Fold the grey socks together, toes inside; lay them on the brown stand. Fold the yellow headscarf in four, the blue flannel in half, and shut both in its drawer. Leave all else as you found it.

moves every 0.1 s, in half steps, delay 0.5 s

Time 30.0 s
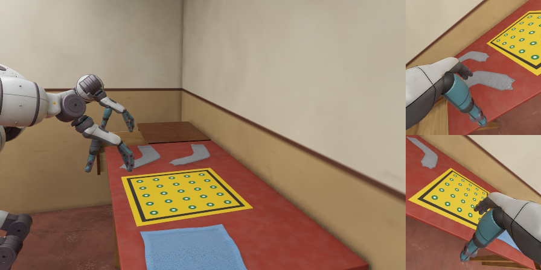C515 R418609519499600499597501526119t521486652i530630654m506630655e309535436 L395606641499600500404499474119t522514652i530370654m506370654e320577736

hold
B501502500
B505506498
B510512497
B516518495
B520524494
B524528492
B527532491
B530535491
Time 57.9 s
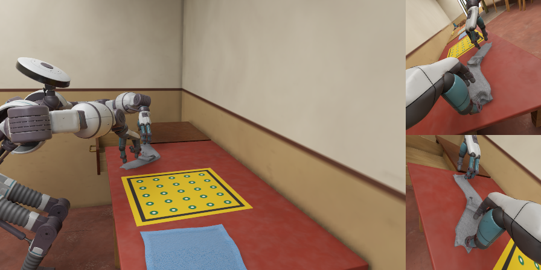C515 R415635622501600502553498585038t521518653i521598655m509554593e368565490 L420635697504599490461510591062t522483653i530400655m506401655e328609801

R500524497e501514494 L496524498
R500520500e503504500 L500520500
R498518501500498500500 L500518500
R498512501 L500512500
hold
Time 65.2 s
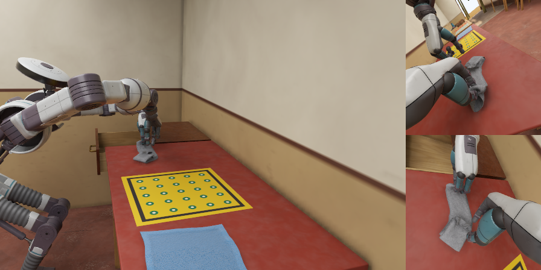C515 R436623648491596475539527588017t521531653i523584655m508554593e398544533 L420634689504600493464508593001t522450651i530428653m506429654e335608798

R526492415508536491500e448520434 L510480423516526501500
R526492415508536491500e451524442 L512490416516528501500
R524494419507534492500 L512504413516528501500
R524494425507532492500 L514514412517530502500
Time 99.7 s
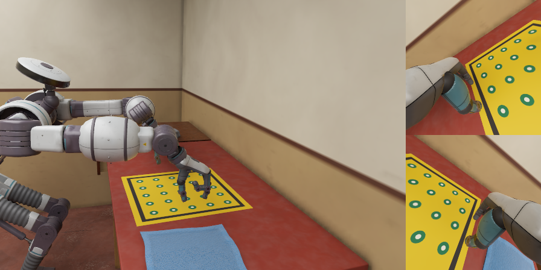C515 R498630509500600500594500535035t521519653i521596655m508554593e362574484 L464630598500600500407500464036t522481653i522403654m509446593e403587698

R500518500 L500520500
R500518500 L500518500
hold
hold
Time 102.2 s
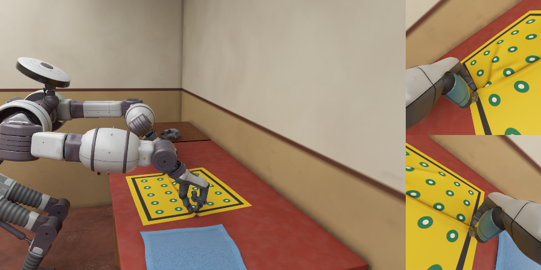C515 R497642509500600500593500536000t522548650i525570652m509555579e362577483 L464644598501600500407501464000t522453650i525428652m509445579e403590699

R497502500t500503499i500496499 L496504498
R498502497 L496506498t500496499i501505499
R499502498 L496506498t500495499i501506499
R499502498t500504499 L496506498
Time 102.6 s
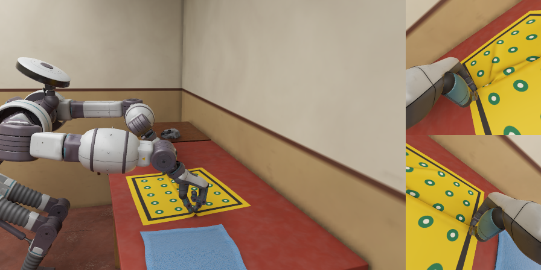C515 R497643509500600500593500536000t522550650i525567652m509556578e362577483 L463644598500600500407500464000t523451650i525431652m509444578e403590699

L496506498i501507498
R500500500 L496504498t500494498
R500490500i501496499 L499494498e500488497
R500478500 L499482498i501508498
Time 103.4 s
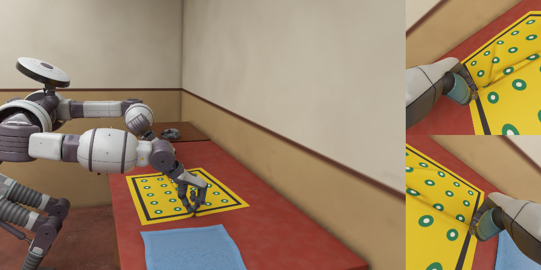C515 R496642509500600500593500536000t522550650i525567652m509556578e361578482 L462643597500600500407500464000t522449651i525432653m509444578e403590699

R500472500t500499502i500500502 L502472499
R500490500t500503501i501494500 Lt501492498
Rt500503500i500496499 L500500500
Rt500508498i501491497m500500497
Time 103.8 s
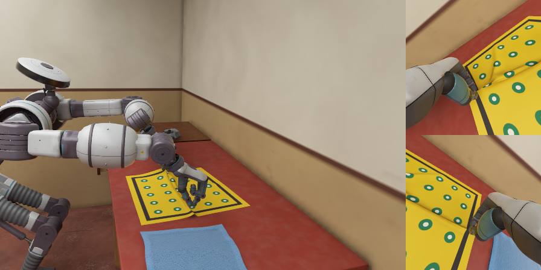C515 R496635509500600500593500536000t522550651i525567653m509556579e360576482 L462636597500600500407500464000t522450651i525432654m509444578e403586698

Rm500499496 Li502509497
Rt500503499i500501500m500500496 Li501507498
Rt500503499m499500500 Lt500504502i499495502m500501515
R503502500m500500502 L502500499t499500502i499499502e499484498
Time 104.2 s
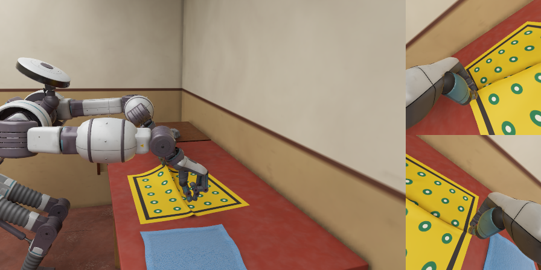C515 R496630509500600500593500536000t521549654i525568656m509554593e360575483 L462632597500600500407500464000t522449652i525433654m509444578e403584698

Rt500503499m500500503 Lt500499501i500501501e499482498
Ri500502501 Li501505500
R500500497 Lt501494498i501507498m500500499
Lt501490497i502511497m500501496
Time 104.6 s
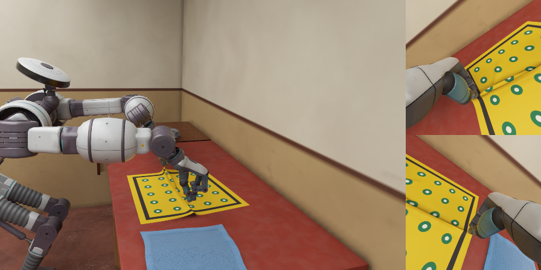C515 R496630509500600500593500536000t521548654i525563655m509554589e361575483 L462632597500600500407500464000t522449652i525433654m509444579e403584698

Rt500505499i500499500 Lt500496499i500504499
Ri500498499m500500499 Lt500496499m500500496
Rm500500498 Lt500497499i500503499
Rt501504499i501496499m500500497 Lt500498499i500502499m500499500
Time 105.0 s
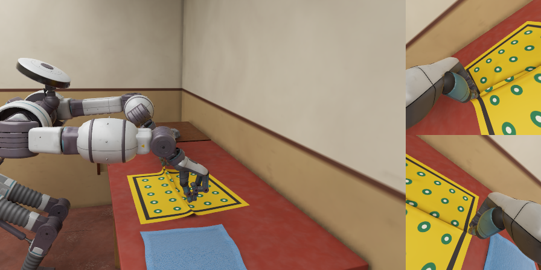C515 R496631509500600500593500536000t521548654i525564655m509554592e361575483 L463632597500600500407500464000t521450654i525432656m509445593e403581698

Rm500500497 Lt500499500i500501500m500500502
Rm500500497 Lm500500503
Rt500503499i500497499 Lm500500503
Rt500502499i500499499m500500501 Lm500500503
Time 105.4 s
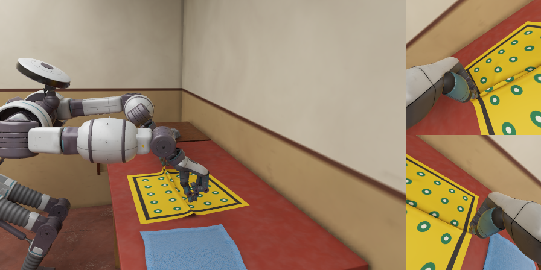C515 R496631509500600500593500536000t521550653i525566655m509554592e361575483 L463632597500600500407500464000t521450654i525434656m509446588e403581698

Rt500501499m500500502
Rt500501499i500502500m500500503
Rm500500503
Rt501504499i500502500
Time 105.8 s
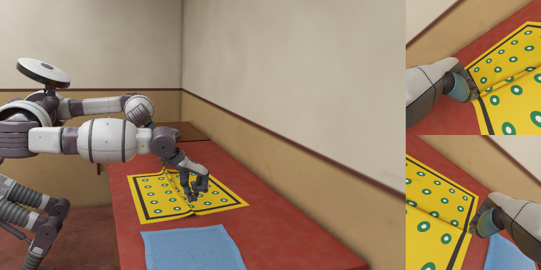C515 R496631509500600500593500536000t521550653i526566656m509554588e361575483 L463632597500600500407500464000t521451654i525435655m509446590e403581698

hold
hold
hold
hold
Rt500503499
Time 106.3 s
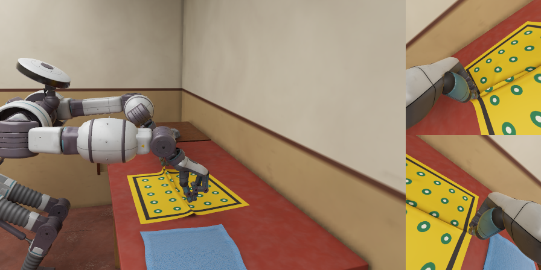C515 R496631509500600500593500536000t520547653i526563655m509554591e361575483 L463632597500600500407500464000t521451654i525434655m509446593e403581698

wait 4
Rm500500499
hold
hold
Ri500503501
hold
hold
Rt500504498i500498499m500500498
Rt501508497i501493497m500500497
Rm500500496
Rt500503499i500502500m500500496
hold
Rm500500499
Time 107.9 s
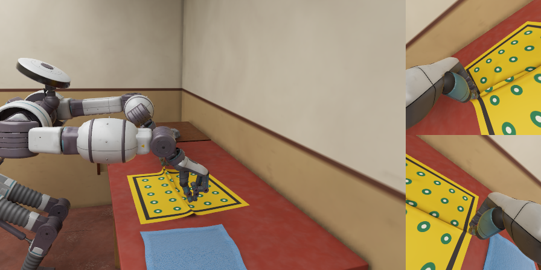C515 R496631509500600500593500536000t521548653i526566656m509554591e361575483 L463632597500600500407500464000t521451654i525434655m509446593e403581698

Rm500500501
hold
hold
Ri500503500
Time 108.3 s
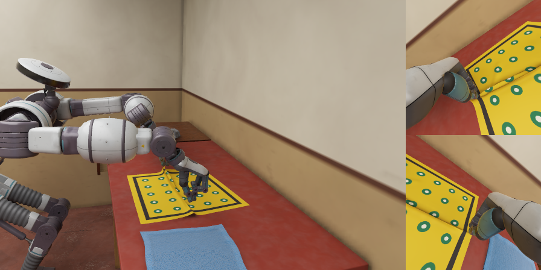C515 R496631509500600500593500536000t520548653i526562654m509554586e361575483 L463632597500600500407500464000t521451654i525434655m509446593e403581698

Rt500503499
hold
hold
hold
Ri500503500
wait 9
Ri500503500
Ri500503500
Ri500503500
Ri500503500
Ri500504500
Rt500502498
hold
Ri500503500
Rt500503499i500503500m500500499
Ri500503500
hold
hold
Lt501497499i500501500
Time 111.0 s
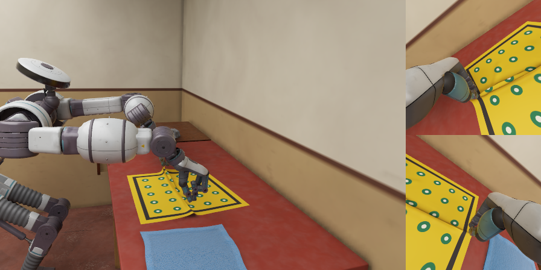C515 R496631509500600500593500536000t520547652i527563655m509554586e361575483 L463632597500600500407500464000t521451654i525434655m509446593e403581698

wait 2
Lt501496499i501504499
Lm500500499
hold
Lt500498499i500502499
hold
Lt500498499i500501500
Lt500497499i500499500m500500501
hold
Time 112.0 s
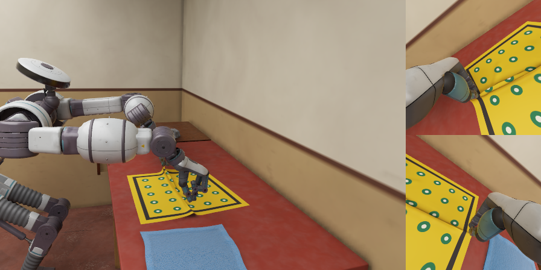C515 R496631509500600500593500536000t520547652i527563655m509554585e361575483 L463632597500600500407500464000t521450654i525434656m509446592e403581698

Li500499500
Lt500497499
Li500498501
hold
Lt500496499i500499500
Lt501495499i501504499m500500499
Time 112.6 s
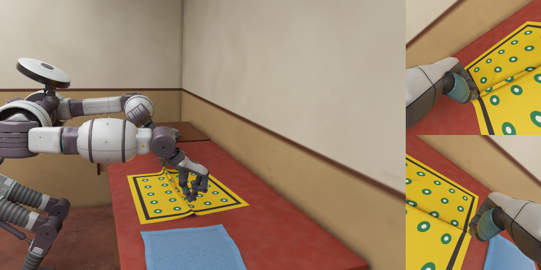C515 R496631509500600500593500536000t520547652i527563655m509554585e361575483 L463632597500600500407500464000t521452654i525436655m509446593e403581698

R501502502t500497501i499509502m500500501 Lt501500499i500499500
R502504503t500483502i498523503m500500504 L499502498t500513500i498487501
R505506504t500470501i497532502m500500507 Lt501518500i497478500m500500501
R504506502t501474500i496530500 L502504499t500521500i497476500
R504506502t501485499i497520498 L502504499i498486498
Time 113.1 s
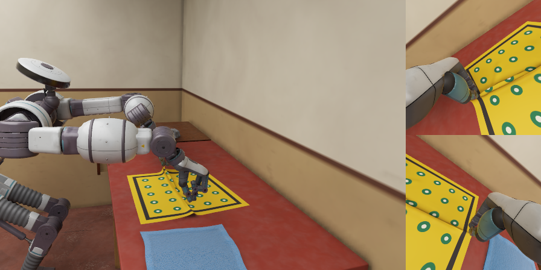C515 R496631509500600500593500536000t520547652i527563655m509554585e361575483 L463632597500600500407500464000t521451653i525434656m509446593e403581698

R504506502t501496499i498508497 Li499493498
R505506504i499501498 L499502498
R505506504 L500504500
R505504504t500501501
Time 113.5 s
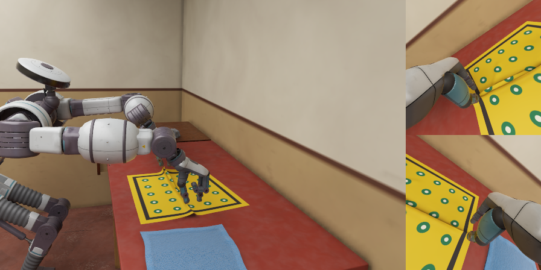C515 R497632509500600500593500536024t520526653i525586658m509554591e361575483 L463632597500600500407500464011t521464653i523420657m509446592e403581698

R505504504i499499500 L500504500
R505504504
R502506503t500501500 L500504500
R504506502t500501500i500499500 L500504500
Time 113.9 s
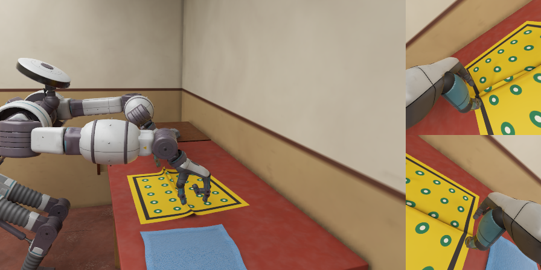C515 R498633510500600500593500536038t521518652i522598655m509554592e362575484 L463633597500600500407500464026t521474653i522410655m509446593e403582698

R504506502 L500504500
R505506504
R504506502 L500504500
R504506502
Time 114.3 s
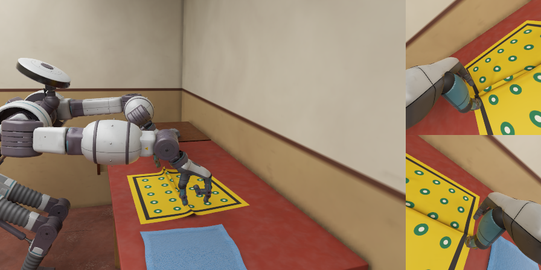C515 R499634510500600500593500536037t521518653i521597655m509554592e363575484 L463633597500600500407500464027t521475653i522409655m509446593e403582698

R504506502 L499504498
R501510502 L499512498
R500516500 L500524500
R500520500 L501530502
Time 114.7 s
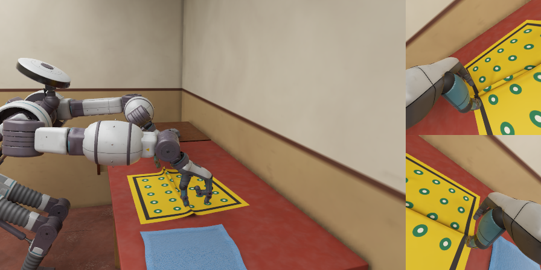C515 R500635511500600500593500536036t521519653i521596655m509554592e364575485 L463634597500600500407500464027t521475653i522409655m509446593e403583698

R502518499 L503528500e500508500
R500516500 L500522500
R500514500 L499516498
R498516501 L499516498
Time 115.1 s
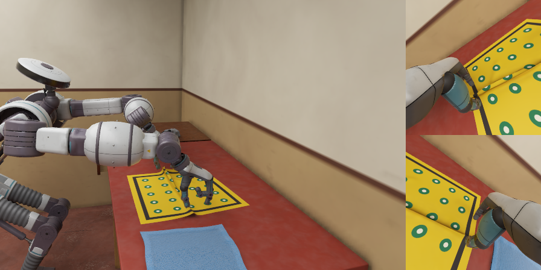C515 R500637511500600500593500536036t521519653i521596655m509554592e365575485 L462636596500600500407500464027t521475653i522409655m509446593e403583697

R500514500 L500516500
R500510500 L500512500
hold
Rt501501500
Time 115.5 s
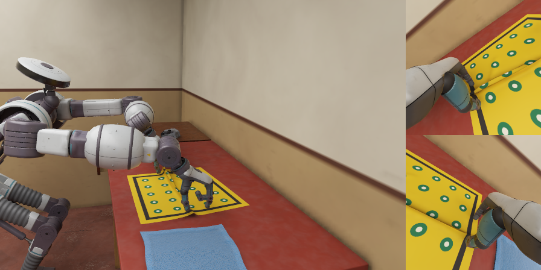C515 R500640511500600500593500536036t521519653i521596655m509554592e365575485 L463641596500600500407500464027t521475653i522409655m509446593e403586698

R502506499 Li499501500
Ri500499500 Lt500498500i499500500
Rt500502500i500498500
R499506498t501510499i501490499m500500498 Lt501491499i501508499m500500498
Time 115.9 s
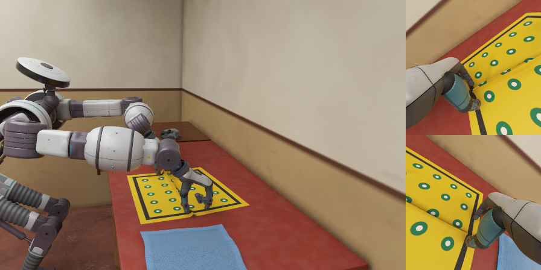C515 R500642511500600500593500536035t521519653i521596655m509554592e366576485 L463643596501600500407500464027t521475653i522409654m509446593e403587698

Rt501519497i502481497m500499496 L500506500t501483497i502516497m500501496
R496506498t502525495i503476495 Lt502477495i503523495
Rt502521496i503481496m500500496 L499504498t502481495i503519495m500500496
R498502497t501511498i501491498m500500496 Lt501488497m500500496
R497500500t499486504i498514504m500501503 Lt500496499i500503500m500500496
Rt498486505i498514505m500501506 L498498501t500499500i500501501m500500496
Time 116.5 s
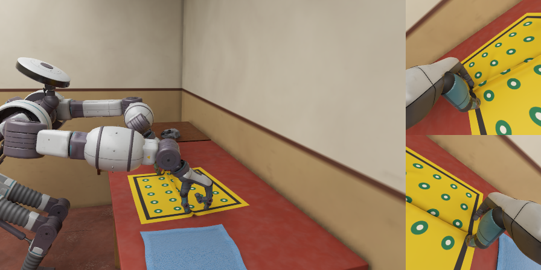C515 R500642511500600500593500536028t521524653i522591654m509554591e366576485 L463643596501600500407501464020t521469653i522412654m509446592e403587698

R497500500t499491503i499509503 L497500500t500500501i500501501m500500496
R498504497t500503500i500497500m499500500 Lt500501501i500500501m500500496
R498506497t500511498i501489498m500500496 Lt499501501i499498501m500500496
R496506498t501513497i502486497 L500500500t499501501i499498501m500499497
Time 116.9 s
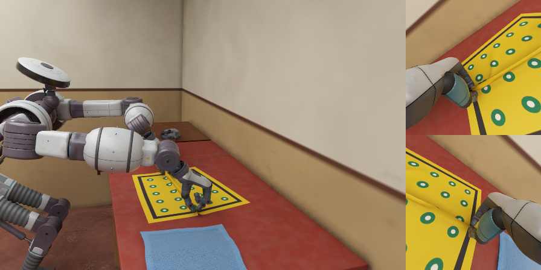C515 R500643511500600500593500536000t523546649i525570650m509554586e365576485 L462644596500600500407500464000t523451649i525431650m509446586e403588697

Rt502518495i503482495m500500496
R497504500t501515495i502486495m500500496 L499502498t500500501i500499501m500499499
R499502498t501512496i502489496m500500496 L499502498t501493499i501506499m500499501
R498502497t501512496m500500496 Lt501491498i501508498m500499500
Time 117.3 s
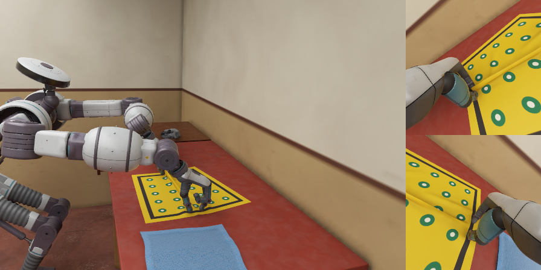C515 R499642511500600500593500536009t522537652i524580654m508554591e364576485 L462644596500600500407500464000t523452650i525431651m509446581e403588698

R499502498m500500496 Lt501494498i501506498
Rt500510497i501490497m500500496 Lt500496499i500504499
Rt500508498i501492498m500501497 Lt500499500i500501500
R500502500t500506499i501494499m500501498 Lt500501501i500499501
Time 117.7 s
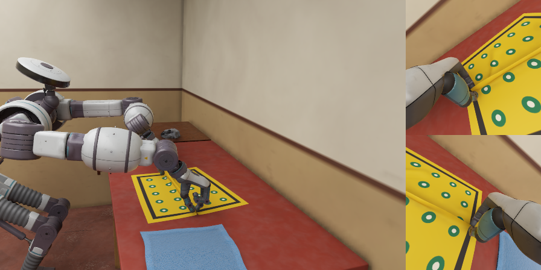C515 R498643511500600500593500536000t523548650i525568651m509554585e364576484 L462643596500600500407500464000t522452651i525430652m509445579e403588698

Rt500504499i501496499 Lt500502501i500498501m500501501
Rt500503500i500497500 Lm500501503
Rt499501500i499499500 Lt499502501i499497501m500501504
Rt499500500i499500500 Lt499503501m500501505
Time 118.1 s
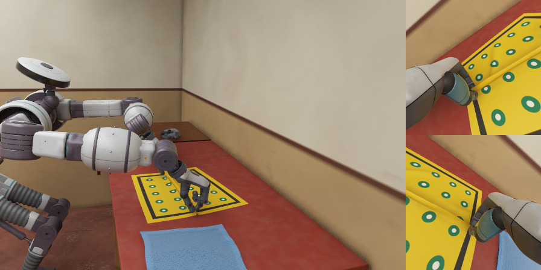C515 R498642510500600500593500536000t523548650i525568652m509555580e363577484 L462643596500600500407500464000t522451651i525431653m509444579e403588697

Ri500501500m500500501 Lm500500504
Rt499499501i499502501m500500502 Lm500500504
Rt499498501 Li500497501m500500503
R503502500t499496501i499505501m500499503 Lm500500503
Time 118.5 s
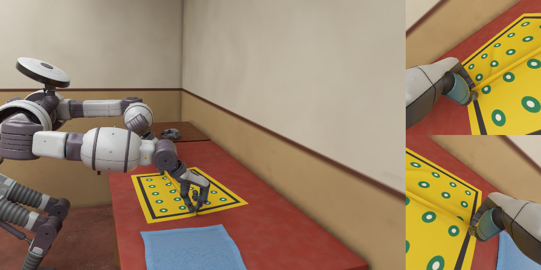C515 R498642510500600500593500536000t523548652i525568653m509555579e363577484 L461643596500600500407500464000t522452652i525431653m509445581e403588697

R506502501500500497500t499487501i498513501m500499506 Lt500503500m500500503
R506502501t499479501i497521501 Lt500503501i499497501
R506502501500500497500t500480501i498520501m500500509 Lm500500502
R506502501502500496500t500482500
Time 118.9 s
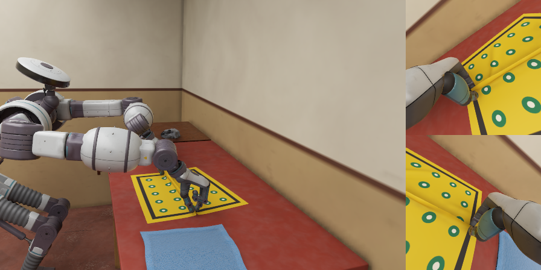C515 R498642510500600500593500536000t522548652i525568653m509555580e363577484 L461643596500600500407500464000t522453652i525430653m509446586e403588697

R507504502t500487500i499505500m500499504
R507504502t500491500m500500502
R507504502t501494500
R508504501 Lm499500501
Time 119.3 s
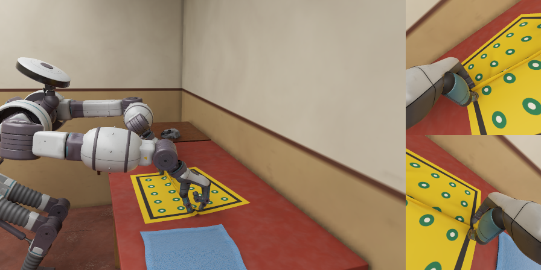C515 R499642511501600500593499536015t521534653i523585655m509554586e363577484 L461643596500600500407500464000t522454653i525429654m509446590e403588697

R508504501
R507504502t501500501 Lm500500501
R507504502t500502501
R507504502t500504501
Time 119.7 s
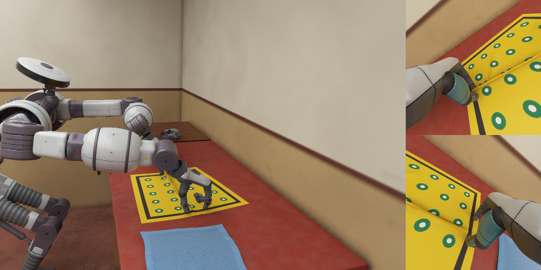C515 R500642511503600501593497536033t521520653i522593655m509554592e364577484 L461643596500600500407500464000t522454653i524429654m509446590e403588697

R508504501t500506500
R508506501t501507500
R508506501t501506500
R507506502t501506500
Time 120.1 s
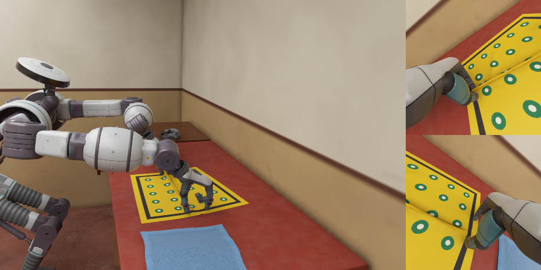C515 R501642512503600501593497536037t521516653i521593655m509554593e365576485 L461643596500600500407500464000t522454653i524429654m509446591e403588697

R508506504
R507506502500500500500t500505499
R506506501498500504500
R506508501498500507500
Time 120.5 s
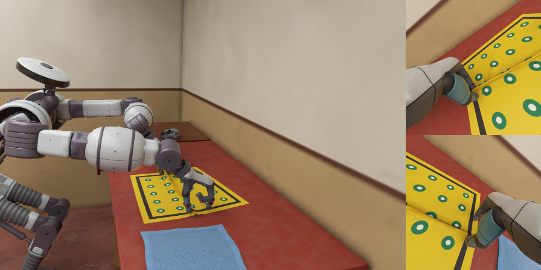C515 R502642512502600501593497536033t521520654i521593655m509554593e366576486 L461643596500600500407500464000t522454653i524429654m509446592e403588697

R504506502498500507500i500499500
R500506500496500505500i501497500
R496508498t500504500i501493499m500500498
R495508496t501510499i502487498m500499496
